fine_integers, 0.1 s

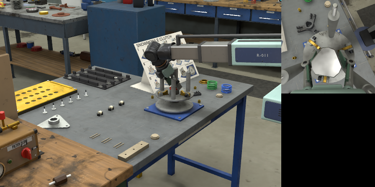R 680 0 129, -18 -51 -84, -94 34 0, 64. Base. Camera -333 1516 795, 59 -72 -36, -78 -62 -2
68028,-23,12888,15156,-21572,4457,6443,0,0,0

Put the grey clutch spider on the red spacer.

68028,-23,16688,15156,-21569,4447,6441,1,21,0
